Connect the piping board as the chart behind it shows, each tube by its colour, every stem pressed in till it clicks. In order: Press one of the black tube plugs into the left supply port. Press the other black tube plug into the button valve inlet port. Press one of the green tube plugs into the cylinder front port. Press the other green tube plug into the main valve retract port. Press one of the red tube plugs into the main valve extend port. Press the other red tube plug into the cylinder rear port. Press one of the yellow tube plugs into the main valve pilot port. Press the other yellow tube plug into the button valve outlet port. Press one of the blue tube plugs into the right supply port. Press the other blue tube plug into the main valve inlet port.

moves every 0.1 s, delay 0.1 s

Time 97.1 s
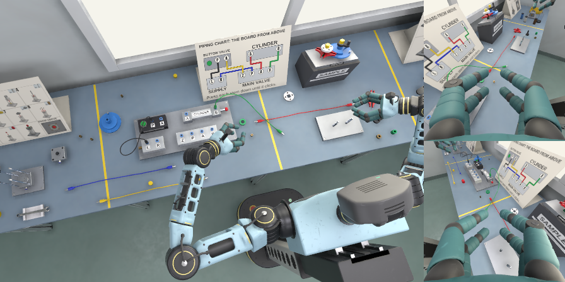C574 R639752356420556520525500597018t519483631i519517631m481517631r481483631e703781300 L525753330564556553564500423018t519517631i519483631m481483631r481517631e480722224

hold
hold
hold
hold
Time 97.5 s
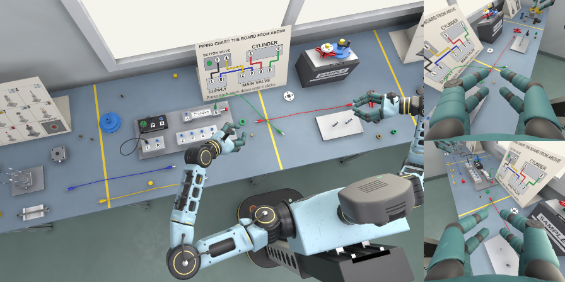C574 R640753356419556520525500597018t519483631i519517631m481517631r481483631e703781300 L526753330564556553564500423018t519517631i519483631m481483631r481517631e480722225

hold
hold
L513512506500506500500
L526525514501512499500
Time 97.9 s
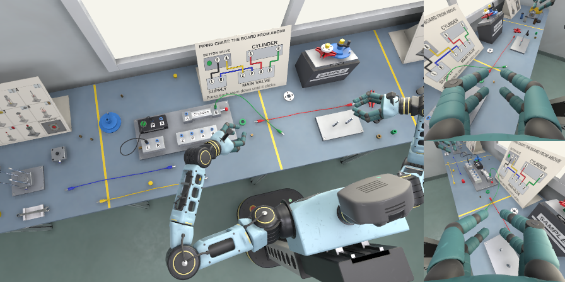C574 R640753356419556520525500597018t519483631i519517631m481517631r481483631e703781300 L526753330564556553564500423018t519517631i519483631m481483631r481517631e480722225

L536535521501519498500
L540539524502522498500
L541540524502525497500
L542540523501526497500
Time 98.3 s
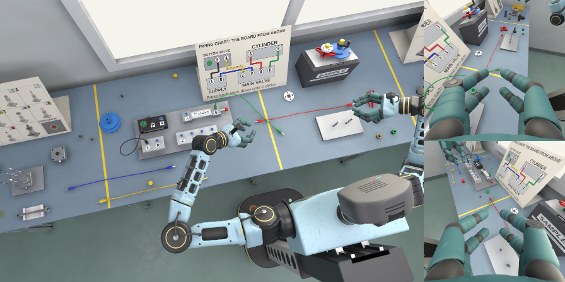C574 R640753356420556520525500597018t519483631i519517631m481517631r481483631e703781300 L538766337576554537544500410018t519517631i519483631m481483631r481517631e475735240

L541539523501527497500
L542540523501528498500
L542540524501528498500e532540569
L542541524501528498500e540532569
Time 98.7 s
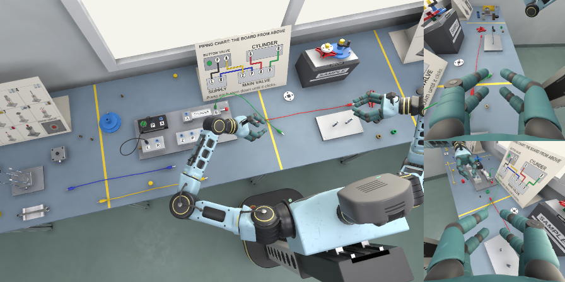C574 R640753356420556520525500597018t519483631i519517631m481517631r481483631e703781300 L555782346587550505506500400018t519517631i519483631m481483631r481517631e482759271

L540538523500526498500
L538536521500524498500
L534533518500520498500
L531532516500517499500
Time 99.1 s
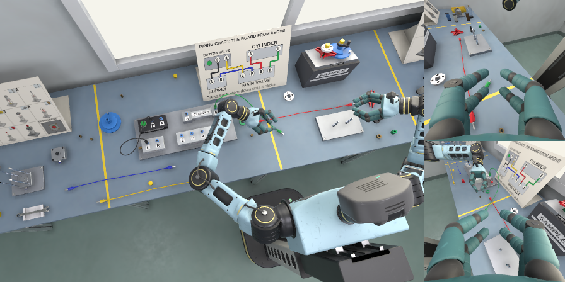C574 R640753356420556520525500597018t519483631i519517631m481517631r481483631e703781300 L567794353586547480478499402018t519517631i519483631m481483631r481517631e495765288

L526531512501515500500
L522532509501512500500
L517534504501508500500
L513534500
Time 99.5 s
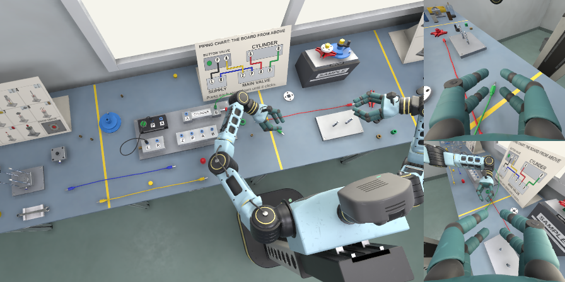C574 R640753356419556520525500597018t519483631i519517631m481517631r481483631e703781300 L578807357582545464459500409018t519517631i519483631m481483631r481517631e516768303

L507524498500501501500
hold
hold
hold
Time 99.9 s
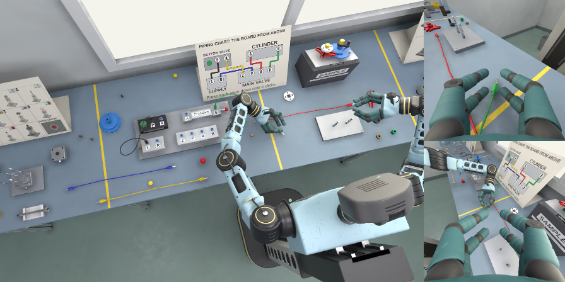C574 R640753356419556520525500597018t519483631i519517631m481517631r481483631e703781300 L580813357581545463458500409018t519517631i519483631m481483631r481517631e520770304

hold
hold
hold
L498499500
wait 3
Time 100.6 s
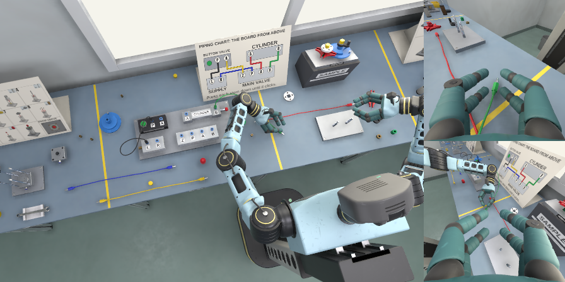C574 R640753356419556520525500597018t519483631i519517631m481517631r481483631e703781300 L579813357581545463458500409018t519517631i519483631m481483631r481517631e520769304

hold
L500505498501499500500
L501511497
L501514497
L501513498500499499500
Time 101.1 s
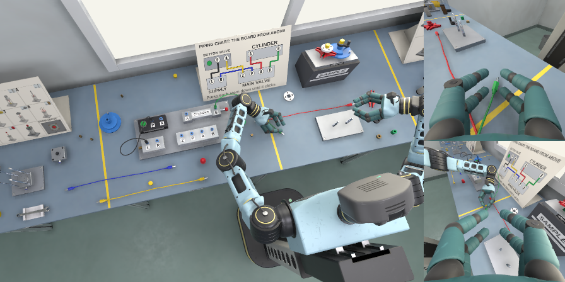C574 R640753356419556520525500597018t519483631i519517631m481517631r481483631e703781300 L579815357581546464459500409018t519517631i519483631m481483631r481517631e521771304

L500509498
hold
hold
Lt500495500i500505500m500505500r500495500
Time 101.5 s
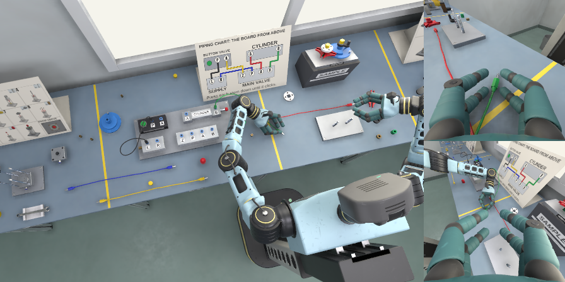C574 R640753356419556520525500597018t519483631i519517631m481517631r481483631e703781300 L580818357582545464460500408018t519517631i519483631m481482631r481517631e522771304

hold
Lt500495500i500505500m500505500r500495500
Lt500495500i500505500m500505500r500495500
Lt500495500i500505500m500505500r500495500
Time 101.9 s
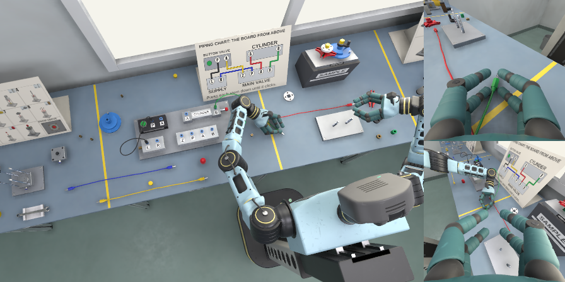C574 R640753356419556520525500597018t519483631i519517631m481517631r481483631e703781300 L580818356582545464460500408008t519512631i519488631m481487631r481513631e522771304

Lt500495500i500505500m500506500r500495500
Lt500495500i500505500m500506500r500494500
L500500499i500504500m500501500r500496500
Lt500496498i500506498m500507497r500493497
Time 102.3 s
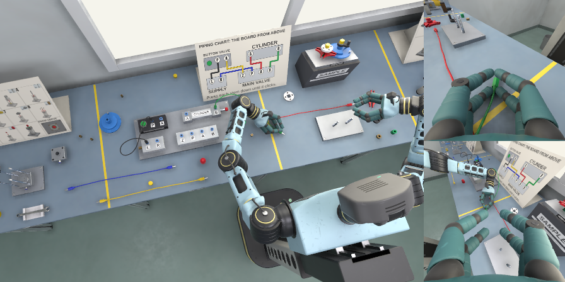C574 R640753356419556520525500597018t519483631i519517631m481517631r481483631e703781300 L580818357582545464460500408000t519507631i519492631m481490632r481510632e522771304

Lt500493496i500511495m500513494r500487494
Lt500491496i500513493m500516493r500485493
Li500513494
Lm500514494
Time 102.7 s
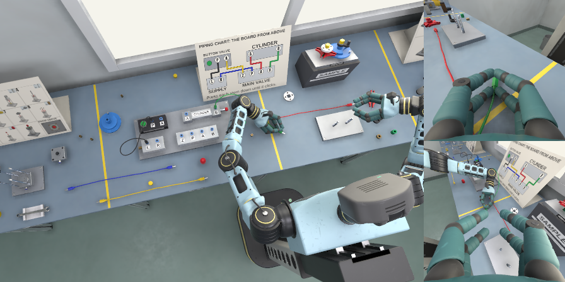C574 R640753356419556520525500597018t519483631i519517631m481517631r481483631e703781300 L580818357582545464460500408000t519505631i519494631m481492631r481509632e522771304

hold
L499499499
L499495499
L500488499
L500473498e485492498
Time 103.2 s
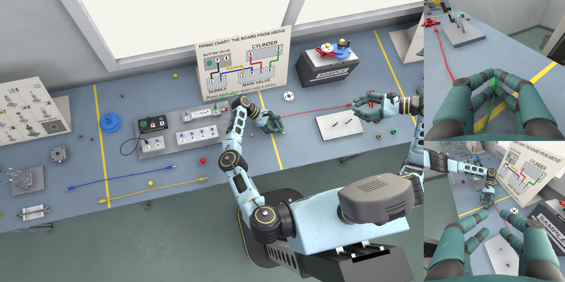C574 R640753356419556520525500597018t519483631i519517631m481517631r481483631e703781300 L580818357582545464460500408000t519505631i519494631m481492632r481509632e522771304

L500462498
L499469498
L499483499500500500500
hold
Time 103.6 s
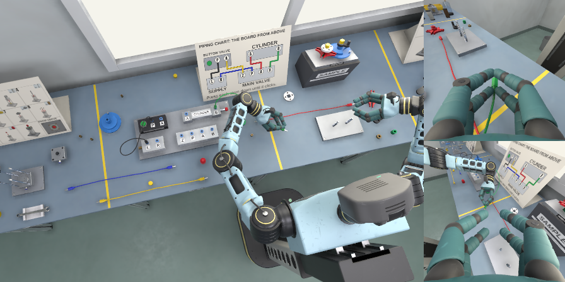C574 R640753356419556520525500597018t519483631i519517631m481517631r481483631e703781300 L580807357582546465460500408000t519505631i519494631m481492632r481509632e516768303

hold
hold
hold
hold
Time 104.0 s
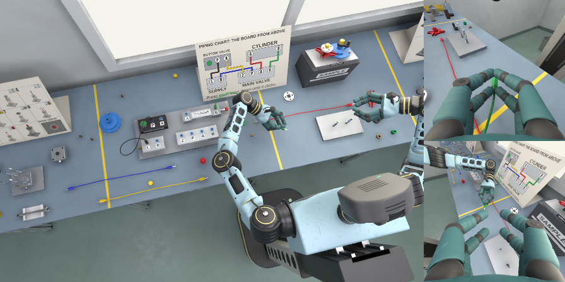C574 R640753356419556520525500597018t519483631i519517631m481517631r481483631e703781300 L580807357582545465460500408000t519505631i519494631m481492632r481509632e516768303

hold
hold
L490486497507501499500
L481472495514503498500
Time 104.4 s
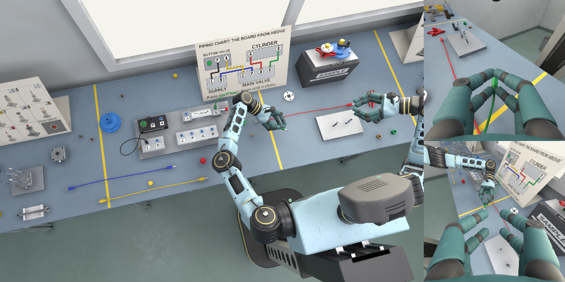C574 R640753356419556520525500597018t519483631i519517631m481517631r481483631e703781300 L580806357582545465460501408000t519505631i519494631m481492632r481509632e516768303

L473463492525505497500
L469462490534508497500
L465468488540510498500
L462475488543511499500e461490466
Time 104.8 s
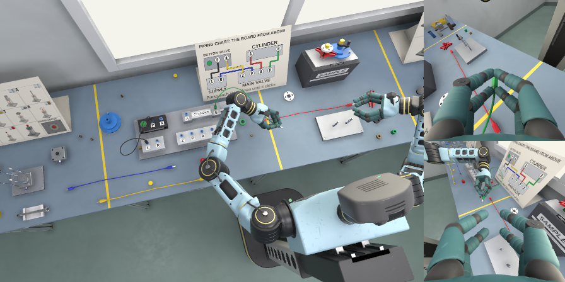C574 R640753356419556520525500597018t519483631i519517631m481517631r481483631e703781300 L570794355581553475455531416000t519505631i519494631m481492632r481509632e504766296

L459484488543512502500
L458492488543512505500
L457496489542511509500
L457499489541509513500
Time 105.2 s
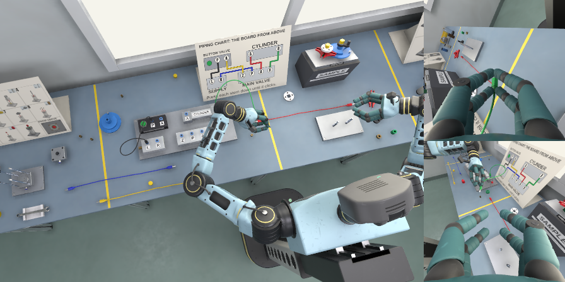C574 R640753356419556520525500597018t519483631i519517631m481517631r481483631e703781300 L556790351577563496443566451000t519505631i519494631m481492632r481509632e490763283

L456499489539507518500
L456499490536506523500
L454498491533504528500
L451498491529502533500
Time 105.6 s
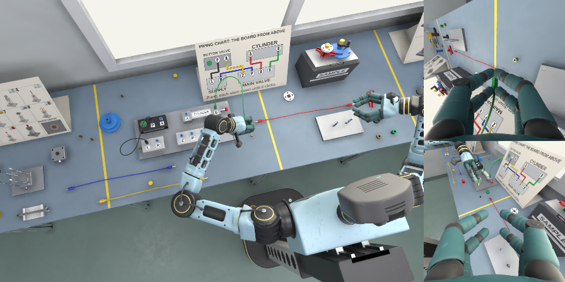C574 R640753356419556520525500597018t519483631i519517631m481517631r481483631e703781300 L537790349558576528422562493000t519505631i519494631m481492632r481509632e479755262

L447496491521499537500
L443494491514497539500
L439494493505495538500
L439498496498495534500
